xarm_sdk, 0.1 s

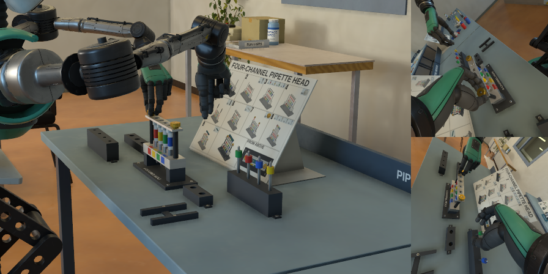R 485 -218 218, 0 1 -100, 51 86 1, 37, tips 15 20 125, 24 73 126, 6 72 125, -10 40 66, -21 39 59. L 467 82 164, 0 0 -100, 4 100 0, 17, tips 18 -31 124, 23 -62 125, 6 -62 125, -10 -43 56, -22 -42 51. Base. Camera -206 -1621 548, 43 87 -24, 90 -44 0
right.set_servo_cartesian([484.6, -218.2, 218.4, 179.6, -0.2, 149.5])
right.set_gripper_position(331)
right.move_thumb(14.8, 20.3, 124.7)
right.move_index(24.2, 72.9, 125.6)
right.move_middle(6.5, 72.5, 125.2)
right.move_ring(-9.7, 40.2, 65.9)
right.move_little(-21.0, 38.8, 59.2)
left.set_servo_cartesian([467.2, 81.6, 164.4, 179.8, 0.2, 177.6])
left.set_gripper_position(146)
left.move_thumb(18.2, -30.9, 123.9)
left.move_index(23.1, -62.5, 125.2)
left.move_middle(5.7, -62.4, 124.8)
left.move_ring(-10.2, -43.0, 56.0)
left.move_little(-21.9, -41.5, 51.0)
base.move(0.0, 0.0, 0.0)

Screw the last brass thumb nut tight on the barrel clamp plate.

right.set_servo_cartesian([484.8, -218.5, 218.8, 179.6, -0.2, 149.5])
right.move_thumb(14.8, 20.4, 124.7)
right.move_index(24.1, 72.9, 125.6)
right.move_middle(6.4, 72.2, 125.1)
right.move_ring(-9.8, 40.2, 66.0)
right.move_little(-20.7, 38.7, 59.2)
left.set_servo_cartesian([467.4, 81.6, 166.1, 179.8, 0.2, 165.6])
left.set_gripper_position(5)
left.move_thumb(11.1, -58.9, 111.9)
left.move_index(21.4, -47.4, 119.2)
left.move_middle(5.9, -49.7, 118.6)
left.move_ring(-10.7, -42.5, 55.6)
left.move_little(-21.2, -40.6, 51.8)
base.move(0.0, -0.1, 0.0)
